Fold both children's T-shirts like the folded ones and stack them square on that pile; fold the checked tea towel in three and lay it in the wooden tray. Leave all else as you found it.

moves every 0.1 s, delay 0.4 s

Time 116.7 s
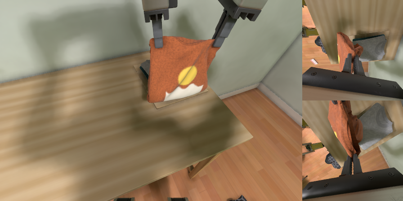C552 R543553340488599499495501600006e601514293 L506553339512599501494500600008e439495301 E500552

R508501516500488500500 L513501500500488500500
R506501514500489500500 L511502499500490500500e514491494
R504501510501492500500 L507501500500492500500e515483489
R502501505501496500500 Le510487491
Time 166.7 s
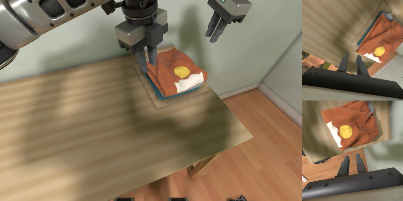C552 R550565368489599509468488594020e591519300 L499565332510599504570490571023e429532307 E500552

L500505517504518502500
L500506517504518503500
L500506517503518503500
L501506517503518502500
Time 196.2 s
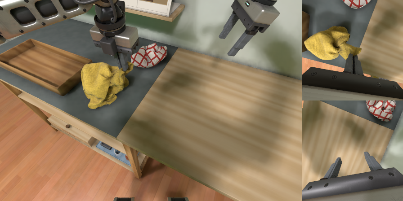C552 R559563353479597510494488599070e607520288 L479573343505599511593499464003e415530302 E500552

R509499481501507508500 L507454502510502495500
R508500483501506508500 L508454502511501495500
R507500484501506509500 L510454502512501495500
R507500484501506509500 L513455501512501494500
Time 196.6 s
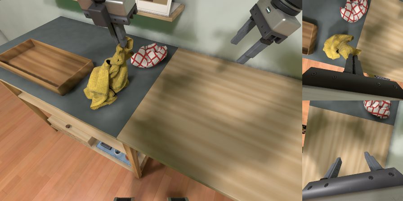C552 R563562344470594515507486599070e617522277 L481553344512597523592498462003e413522301 E500552

R507500484500505509500 L516455500512501494500
R507500485500505509500 L517454500513501494500
R507500486501505509500 L519454500513501494500
R506500485501505509500 L520454500513502494500
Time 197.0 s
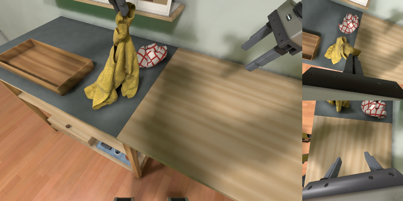C552 R567562336460589521519486597070e624525265 L485533345519591538591498459003e413514300 E500552

R506500486501505509500 L520455500513502494500
R505500487501506508500 L520455499512501494500
R505500487500505508500 L520455499512501495500
R505500486500505509500 L520455500513501495500
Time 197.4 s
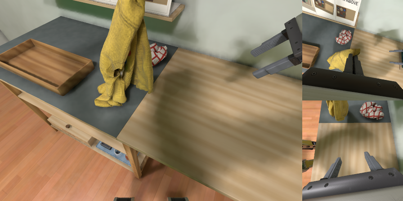C552 R570562330451583525528488595070e628526254 L493513344527580553591497458003e416506299 E500552

R505501487500504509500 L521456500513501495500
R504501487500504508500 L521456499512501495500
R504500488500504508500 L522456499512501495500
R503500488499504509500 L522458498511501495500
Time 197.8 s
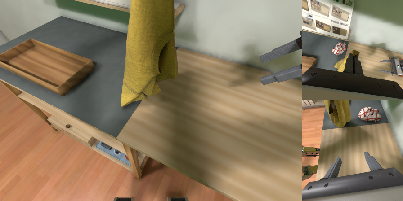C552 R572562324443576530537492593070e631527242 L501494344534567566589498455003e422498298 E500552

R503500490499503507500 L519464498510501495500
R502500493500502505500 L514473499508501497500
L507486500504500498500
R500500499500501501500
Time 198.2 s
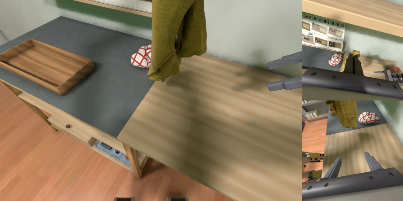C552 R574562318435568534544497590070e631527232 L510475344539551576589500454003e429490296 E500552

hold
L500501500
hold
hold
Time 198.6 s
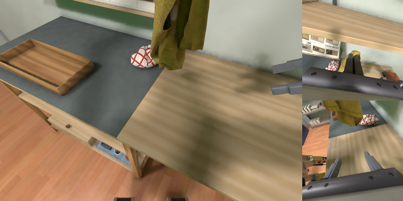C552 R574562316432564536546500589070e630526227 L515465344542543580589500454003e435485295 E500552

hold
hold
hold
hold
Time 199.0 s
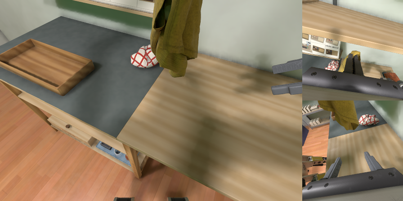C552 R574562316432564536547500588070e630526226 L515465344542543580589500454003e435485295 E500552

hold
E499493
E495471
E488439
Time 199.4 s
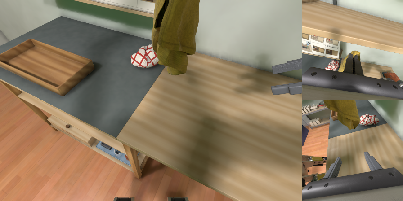C552 R574562316432564536547500588070e631526227 L515465344542543580589500454003e435485295 E500552

E482412
E480400
E482411
E488440
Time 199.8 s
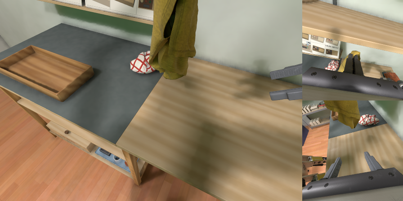C549 R573563316432564535546500589070e631528227 L514467343541543581589500455003e434486293 E499548

hold
hold
hold
hold
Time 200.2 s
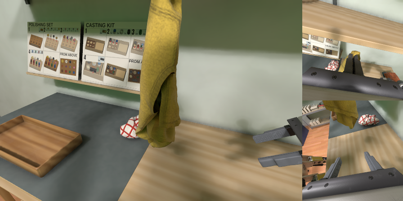C526 R566572318429564530539500592070e630536234 L505475340534543584593500462003e430495284 E495526

hold
hold
hold
hold
